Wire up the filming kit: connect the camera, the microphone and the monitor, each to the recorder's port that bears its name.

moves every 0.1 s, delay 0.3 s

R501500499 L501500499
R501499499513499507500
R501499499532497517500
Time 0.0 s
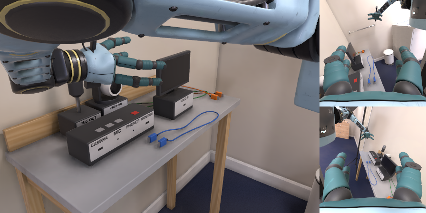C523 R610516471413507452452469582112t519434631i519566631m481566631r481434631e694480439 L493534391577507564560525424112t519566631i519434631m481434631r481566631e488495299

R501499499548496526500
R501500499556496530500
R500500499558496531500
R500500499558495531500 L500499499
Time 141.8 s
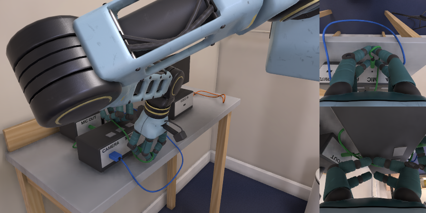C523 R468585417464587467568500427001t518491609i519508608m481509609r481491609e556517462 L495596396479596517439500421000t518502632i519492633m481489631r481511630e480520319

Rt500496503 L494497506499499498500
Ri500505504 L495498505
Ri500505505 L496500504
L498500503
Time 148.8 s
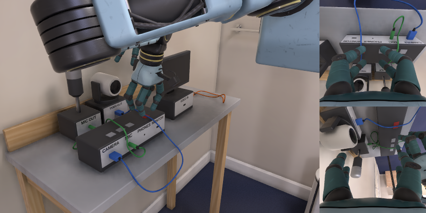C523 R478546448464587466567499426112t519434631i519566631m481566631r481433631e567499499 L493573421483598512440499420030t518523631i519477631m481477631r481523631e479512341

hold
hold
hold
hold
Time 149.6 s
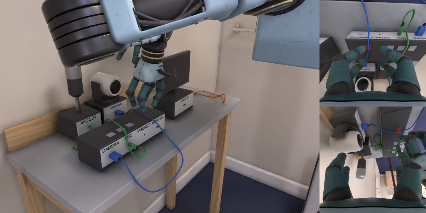C523 R478546452464587466568499426112t519434631i519566631m481566631r481433631e567499504 L493573425483598513440500420030t518523631i519477631m481477631r481523631e479512345

hold
hold
R509494516500505499500t500507500i500493500m500493500r500508500 Lt500493500i500507500m500507500r500494500
R515489532501509499500t500512500i500488500m500488500r500512500 Lt500498499i500503499m500503499r500497499
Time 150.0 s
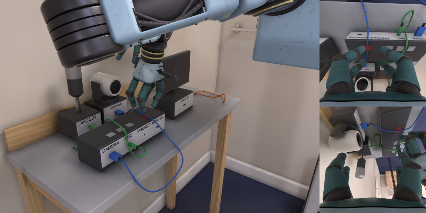C523 R478546451464587466568500426112t519434631i519566631m481566631r481433631e567499504 L493573424483598513440500420030t518523631i519477631m481477631r481523631e479512345

R521486545501512498500t500511500i500489500r500511500 Lt500492497i500513496m500513496r500487496
R523487548501513498500t500511499i500489499m500490499r500511499 Lt500496500i500504500m500504500r500496500
R523489549501513498500t500511500i500489500m500490500r500511500e530490521 Lt500498501
R522492548501513498500t500511500i500489500m500489500r500511500 Lt500499502i500500502m500500502r500500502
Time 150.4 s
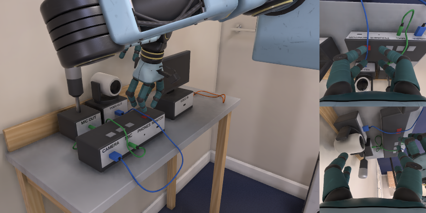C523 R480545456463587468564499423104t519441632i519560632m481561632r481440632e570498507 L493573424483598513440500420023t518519631i519481631m481480631r481520631e479512345

R523495548501512498500t500512500i500488500m500489500r500512500 Lt500497501i500502501m500502501r500498501
R524497548501512499500t500511500i500489500m500489500r500511500 Lt500494498i500509497m500510497r500491497
R524500548501512499500t500512500i500489500m500489500r500511500 Lt500498500i500501500m500502500r500498500
R525502548501512499500t500512500i500488500m500489500r500512500 Lt500494498i500508497m500508497r500492497
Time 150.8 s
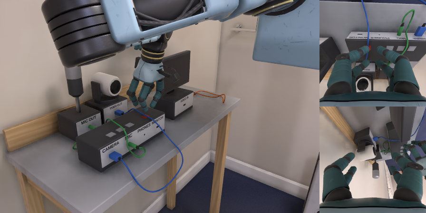C523 R487541473460588475551499414077t519455631i519547631m481548631r481453631e581495515 L493573424483598513440500420015t518516631i519485630m481485631r481516630e479512345

R525503547501512499500t500512500i500488500m500488500r500512500 Lt500502501i500497501m500497501r500503501
R525504547501512500500t500505500i500488500m500488500r500512500e532499509 Lt500502501i500497502r500503502
R524506545501512500500t500505500i500494500m500489500r500505500 Li500496502m500495502r500504502
R524508544501512500500i500494500m500494500r500506500
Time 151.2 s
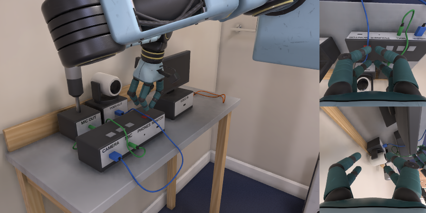C523 R495540491458589482537500407050t519469631i519535631m481536632r481465631e593495520 L493573424483598513440500420006t518511630i519490630m481490630r481510629e479512345

R525513540500512500500t500503499i500496499m500496499r500504499
R525519537500511501500t500508498i500488497m500490497r500512497
R525527532500511501500t500501500i500499500m500499500r500501500
R524533528501512501500
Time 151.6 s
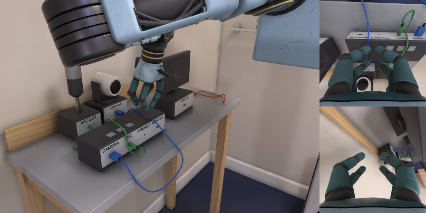C523 R503543507455589489523500403032t519477631i519525632m481524632r481475631e604495523 L493573424483598513440500420009t518513631i519488631m481487631r481513631e479512345

R524538524501512501500r500496501
R524541522501512501500
R523543519500511502500t500499500i500501500m500501500
R521544517500509502500e514509498
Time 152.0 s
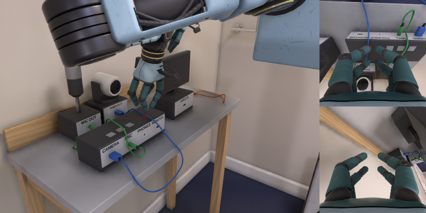C523 R511551520453588496510500400024t519480631i519520631m481520631r481480631e614499524 L493573424483598513440500420010t518513631i519488631m481487631r481513631e479512345

R520546513500508501500
R517547509500507501500
R515549505500506501500
R513547502501505501500
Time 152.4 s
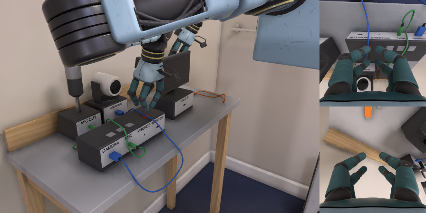C523 R519567528451587502496500400027t519478631i519522631m481522631r481478631e621503523 L493573424483598513440500420010t518513631i519488631m481487631r481513631e479512345

R509533500501503501500
R505516499
hold
hold
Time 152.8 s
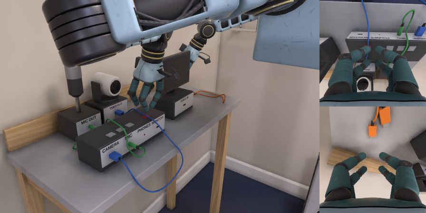C523 R524584531451587506488500401028t519478631i519522631m481522631r481478631e623507522 L493573424483598513440500420010t518513631i519488631m481487631r481513631e479512345

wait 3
R499499499
R499499498
hold
hold
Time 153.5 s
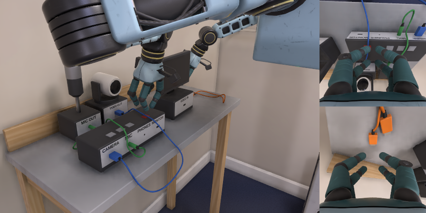C523 R525588531450586507487500401028t519478631i519522631m481522631r481478631e623509522 L493573424483598513440500420010t518513631i519488631m481487631r481513631e479512345

hold
R501509499
R502518499
R503523499499500500500
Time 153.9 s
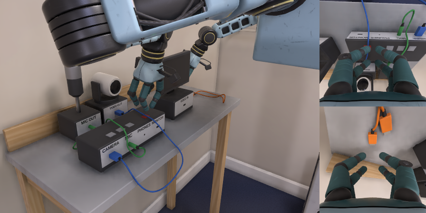C523 R525588531450586507487500401028t519478631i519522631m481522631r481478631e622509522 L493573424483598513440500420010t518513631i519488631m481487631r481513631e479512345

R502521499
R502518499
R501515499
R501509499
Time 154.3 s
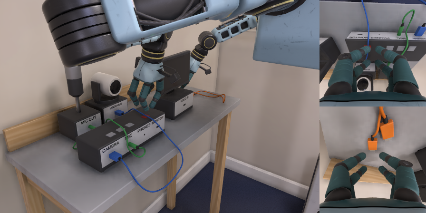C523 R526594531450587506487500401028t519478631i519522631m481522631r481478631e621511522 L493573424483598513440500420010t518513631i519488631m481487631r481513631e479512345

hold
hold
Rt500505500i500495500m500495500r500505500
R501500499
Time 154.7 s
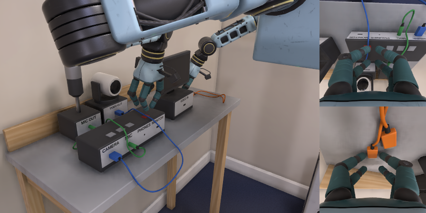C523 R526599531450587506487499401028t519478631i519522631m481522631r481478631e619513521 L493573424483598513440500420010t518513631i519488631m481487631r481513631e479512345

Rt500505500i500495500m500495500r500505500
Rt500505500i500495500m500495500r500505500
Rt500505500i500495500m500495500r500505500
Rt500500499i500499500m500495500r500505500
Rt500499499m500495500r500505500
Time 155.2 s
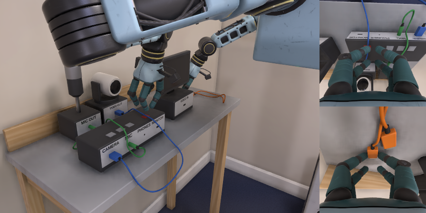C523 R526599530450587506487500401020t518482631i519518631m481518631r481482631e619513521 L493573424483598513440500420010t518513631i519488631m481487631r481513631e479512345

Rm500495500r500505500
Rm500495500r500505500
R501499503500503499500t500499500m500495500r500505500
R502498507500507499500m500495500r500505500
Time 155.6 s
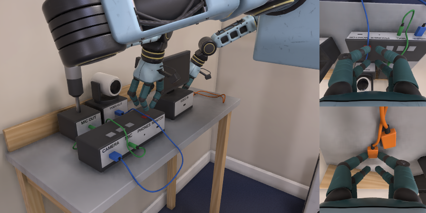C523 R526599530450587506487499401019t518483631i519518632m481512631r481488631e619513521 L493573424483598513440500420010t518513631i519488631m481487631r481513631e479512345

R503497512501511499500t500504499i500491497m500493497r500507497
R503498515501513500500t500516494i500476489m500479487r500521488
R504498517501515500500t500517493i500474487m500476485r500523485
R504499518500515500500t500513495i500480491m500482490r500518490e498499500
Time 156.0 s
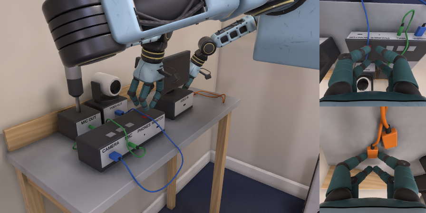C523 R526599531451587507484499401020t518481631i519518632m481507631r481493631e619513521 L493573424483598513440500420010t518513631i519488631m481487631r481513631e479512345

R504499517500515500500r500517490e495498501
R504500517500515500500e496500500
R503500514501513501500
R503502510501510501500t500509497i500485494m500487493r500513493
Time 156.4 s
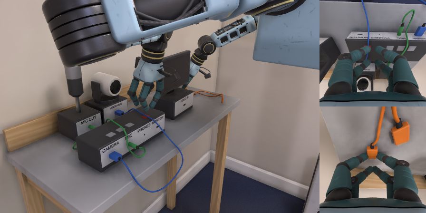C523 R527598538454587516467500406015t518484630i519515631m481505630r481495630e619513521 L493573424483598513440500420010t518513631i519488631m481487631r481513631e479512345

R502501506t500503499i500495498m500495498r500505498
Rt500499500i500501500m500501500r500499500
Rt500497500i500503500m500503500r500497500
Rt500495500i500505500m500505500r500495500
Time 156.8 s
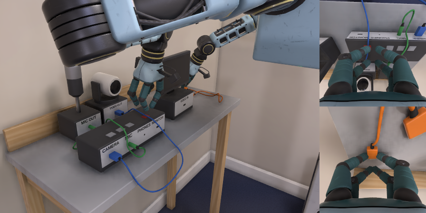C523 R528599543456587523453500412015t518484630i519515631m481505630r481494630e619514521 L493573424483598513440500420010t518513631i519488631m481487631r481513631e479512345

Rt500492500i500507500m500514500r500487500
Rt500494500i500508500r500487500
Rt500500501i500508500
Rm500505500r500495500
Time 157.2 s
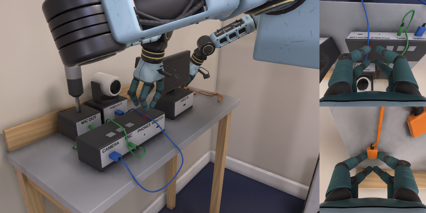C523 R528599544456587524451500413021t518480630i519518631m481508631r481491630e619514521 L493573424483598513440500420010t518513631i519488631m481487631r481513631e479512345

hold
Rt500502500i500498500m500498500r500502500
Rt500506498i500489498m500491498r500509498
Rt500509497i500483496m500486495r500514495
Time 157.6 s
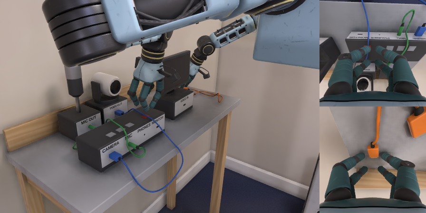C523 R528599544456587524451500413033t518476631i519526631m481520631r481479631e619514521 L493573424483598513440500420010t518513631i519488631m481487631r481513631e479512345

Rt500500501i500498501m500503501r500497501
Rt500496501m500508502
R501497499t500495502i500506503
R501490499500500499500t500496501i500503501
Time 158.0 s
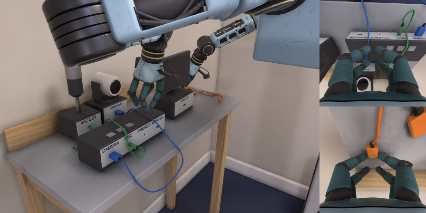C523 R528599544457587524451500413018t518483629i519517629m481512628r481488628e619514521 L493573424483598513440500420010t518513631i519488631m481487631r481513631e479512345

R502482498500499498500t500499500
R505479493501495494500
R508481488501491489500
R511488483500485483500
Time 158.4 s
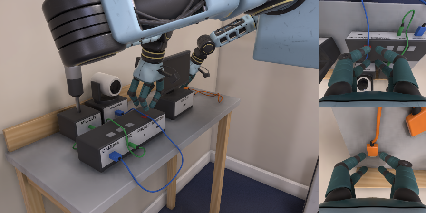C523 R529597544457587524451500413028t518477632i519522632m481521631r481479631e619513521 L493573424483598513440500420010t518513631i519488631m481487631r481513631e479512345

R514493479499480479500
R515497476498477476500
R516498474497476476500
R517498474496475476500
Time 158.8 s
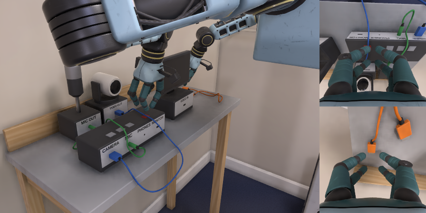C523 R532592540467592520463507407028t518478631i519522631m481522631r481478631e620510522 L493573424483598513440500420010t518513631i519488631m481487631r481513631e479512345

R517498474494474476500
R517499474492474477500
R516499476491476479500
R511499483494483485500
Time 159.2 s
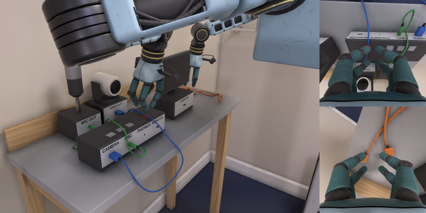C523 R538591531490599511494511401028t518478631i519522631m481522631r481478631e615508523 L493573424483598513440500420010t518513631i519488631m481487631r481513631e479512345

hold
R502499496499497497500
hold
hold
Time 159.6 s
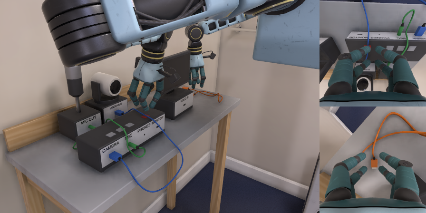C523 R543591524510599503521501402028t518478631i519522631m481522631r481478631e609508522 L493573424483598513440500420010t518513631i519488631m481487631r481513631e479512345

R502508499
R502516499e494503499
R502521498
R502519499
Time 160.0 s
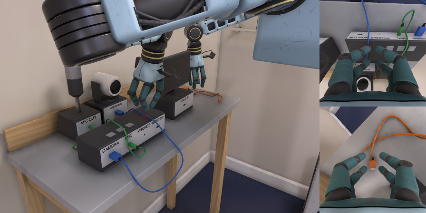C523 R543591524512599503522500403028t518478631i519522631m481522631r481478631e608508522 L493573424483598513440500420010t518513631i519488631m481487631r481513631e479512345

R502516498500500500500
R502513499
R501508499
hold
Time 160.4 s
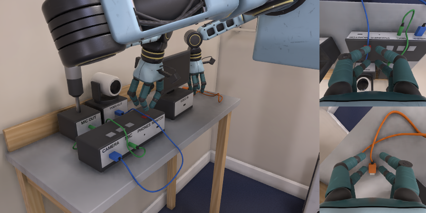C523 R544598523512599503522500403028t518478631i519522631m481522631r481478631e607510522 L493573424483598513440500420010t518513631i519488631m481487631r481513631e479512345

hold
Rt500505500i500494500m500495500r500505500
hold
Rt500505500i500494500m500495500r500505500
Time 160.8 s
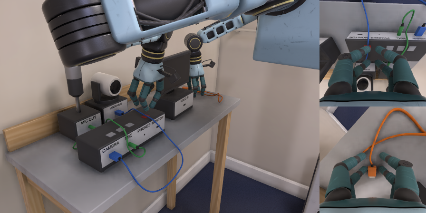C523 R544601523512599503522500403028t518478631i519522631m481522631r481478631e606511521 L493573424483598513440500420010t518513631i519488631m481487631r481513631e479512345

Rt500505500i500494500m500495500r500506500
Rt500505500i500494500m500495500r500506500
Rt500505500i500494500m500497500r500503500
Rt500505500i500494499m500500499r500501499
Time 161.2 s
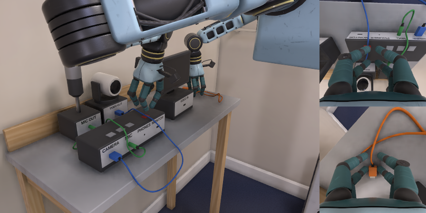C523 R544601523512599503522500403017t518483631i519517631m481518631r481482631e606511521 L493573424483598513440500420010t518513631i519488631m481487631r481513631e479512345

Rt500505500i500494499m500500499
Rt500505500i500494500
Rt500505500
Rt500506500i500495500
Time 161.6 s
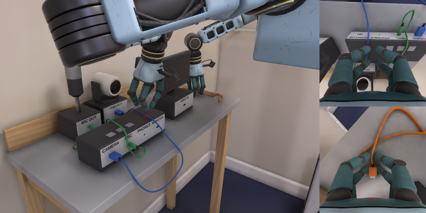C523 R544601523512599503522500403005t518489631i519510631m481517631r481482632e606511521 L493573424483598513440500420010t518513631i519488631m481487631r481513631e479512345

Rt500507499i500493499r500501500
Rt500503499i500496499
Rt500514493i500480490m500483494r500517494
Rt500524485i500466476m500468483r500532483
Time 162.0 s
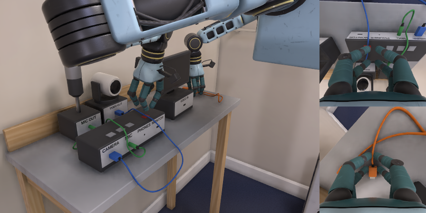C523 R544601523512599503522500403001t518492633i519508633m481518631r481482631e606511521 L493573424483598513440500420010t518513631i519488631m481487631r481513631e479512345

Rt501531479i500457465m500459473r500541473
hold
Ri500459466
R501498499t500529480 L501494501501502499500t500499500i500501500m500501500
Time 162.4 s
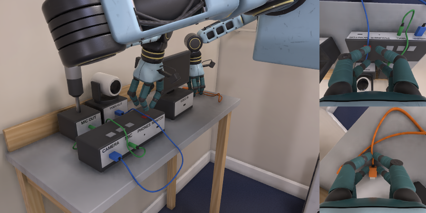C523 R544601523512599503522500403000t518493632i519506632m481516631r481485631e606511521 L493573424483598513440500420010t518513631i519488631m481487631r481513631e479512345

R502488499500501500500 L504474508504510497500t500494498i500508497m500509497r500492497
R503477497500504500500 L506453516507518495500t500498500i500501500m500502500r500498500
R507468491500510500500 L508438521510523494500t500493497i500511496m500511496r500489496
R511464483500517500500 L509435523511525494500t500501501i500498501m500498501r500502501
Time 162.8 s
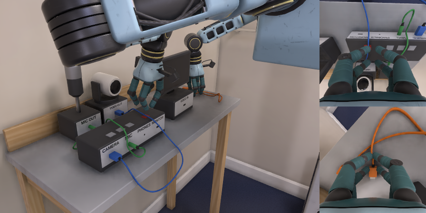C523 R544600523512599502522500403000t519493631i519506632m481516631r481485630e606511521 L493571425484598514439501421009t518513631i519488631m481487631r481513631e479512345

R517461475500526500500 L509439523513526494500t500495498i500507497m500508497r500493497
R521459470500533500500 L509447524514527495500t500502501i500498501m500498501r500502501
R523458467499537499500 L509463525516528496500t500497499i500506498m500506498r500494498
R523459465499537499500i500460467 L509477527518528498500t500493497i500511495m500512495r500488495
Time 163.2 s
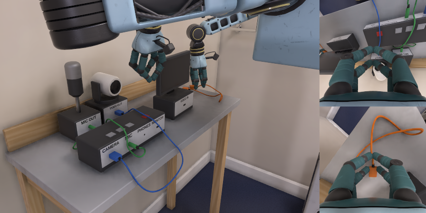C523 R547590519512599501508500400000t519494631i519505631m481516631r481485630e611508523 L496551432496596528420513441000t518509630i519493629m481493630r481508629e478505344

R519464462499535498500 L509490527520528499500
R511470457499530498500e504492500 L509496528522528500500t500502501i500495502m500496502r500503502e502510499
R497482450499522498500e485496502 L510500528523527501500e502512499
R483494444499513498500e465502502 L510501528525526502500e502513500
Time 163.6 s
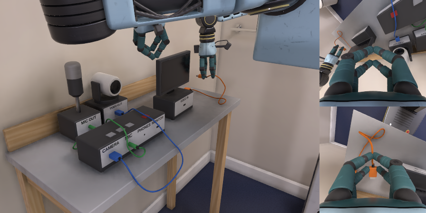C523 R555575508511599496465500406000t519495631i519505631m481516631r481485630e621503523 L499538442512589544407525474000t518507630i519495629m481494630r481506629e478503344

R473504439499507499500e449509500 L509501528526524503500i500498501e503517502
R468511436e440513495 L509501528527523504500r500501500
R467516437 L510502527528521505500
R470522442 L510503526527518506500
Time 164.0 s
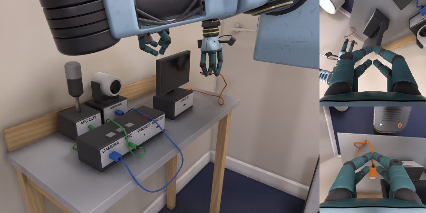C523 R553569490511599493443501418000t519495631i519505631m481516631r481485630e618501524 L503538453528575560404525513002t518509631i519491631m481491631r481509631e478507344

R477533456 L509505522524514506500
R485542470 L507508517519511505500
R493546485 L505512511512507503500
R497541494 L503515506
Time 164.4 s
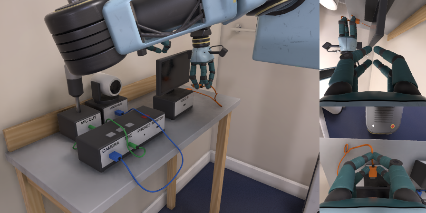C523 R542576469512599493442501419000t519495631i519505631m481516631r481485630e597507520 L506538463541556572410510543003t518509631i519490631m481490631r481509631e480514347

R500527499 L502514502
L502511500
R501504500
hold
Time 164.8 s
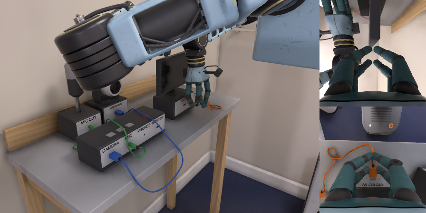C523 R539591464512599492442501419000t519495631i519505631m481516631r481485630e589515515 L507542467545547576414501551003t518509631i519490631m481490631r481509631e482520349

L501503499500500500500
hold
hold
Lt501500501
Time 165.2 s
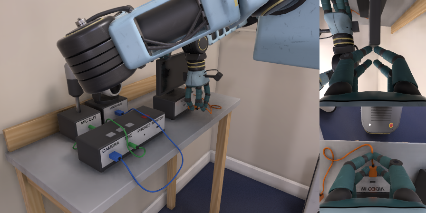C523 R539593464511599492442500419000t519495631i519505631m481516631r481485630e589517515 L507544467545547576414500551003t518510631i519491631m481490631r481509631e482522348

R500499500499499500500
R498498502499498499500 Li500499501
R496498504498497498500
R495498505498497498500
R495498506498498498500
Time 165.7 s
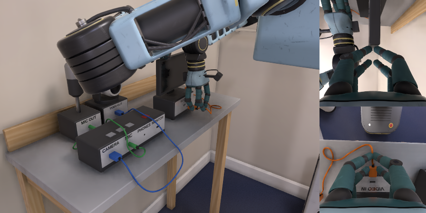C523 R539593464512599492442500418000t519495631i519505631m481516631r481485630e589517515 L507544467545547576414500551003t518509631i519491631m481490631r481509631e482522348

R495499505 Li500499500
R495499504
Lt502501500
hold
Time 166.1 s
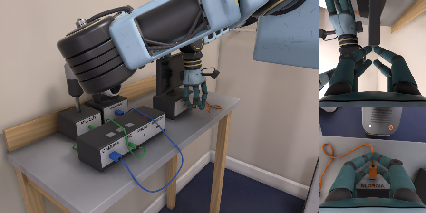C523 R537592466514598490445500417000t519495631i519505631m481516631r481485630e588516515 L507544467545547576414500551003t518509631i519491631m481490631r481509631e482522348

hold
R499500502 L501503500
R497500503
R494500505
R492499506
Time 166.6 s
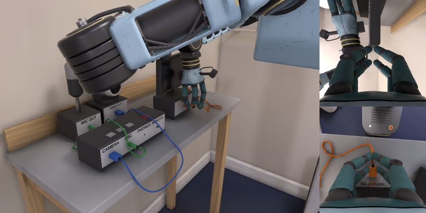C523 R536592466515598490445499416000t519495631i519505631m481516631r481485630e588516514 L507544467545547576414500551003t519510631i519491631m481490631r481509631e482522348

R491499507
Lt501500500i500498501
R494500504
hold
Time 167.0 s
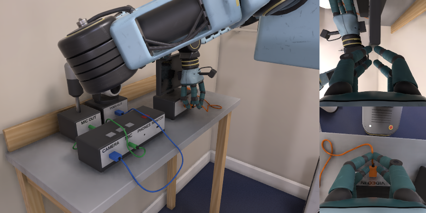C523 R535592467515598490445499416000t519495631i519505631m481516631r481485630e587516514 L507544467545547576414499551003t519510631i519491631m481490631r481509631e482522348

hold
Lt500499500
R496499503 Lt500498500i500499500
R497499502e499496501
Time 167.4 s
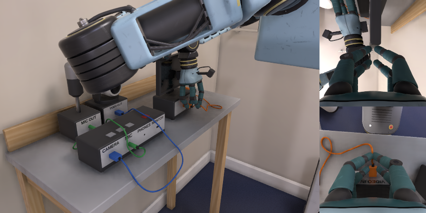C523 R534592468515598489445500416000t519495631i519505631m481515631r481485631e587516514 L507544467545547576414499551005t519511631i519490631m481490631r481509631e482522349

R499500501500500501500 Lt501498499
R501500500
R502500499500500500500 Li500501499
hold
R502499499 Lt501499500i500502499
